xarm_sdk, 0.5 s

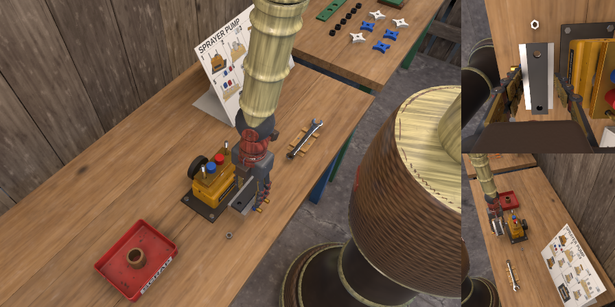R 447 36 106, 0 1 -100, 94 -34 -1, 55. Camera 354 503 902, 18 -58 -80, -96 -29 0
arm.set_servo_cartesian([446.9, 36.5, 105.6, -179.7, -0.2, 70.2])
arm.set_gripper_position(356)

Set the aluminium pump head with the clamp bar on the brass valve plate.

arm.set_servo_cartesian([502.3, 15.2, 211.1, -179.6, -0.1, 70.2])
arm.set_gripper_position(295)
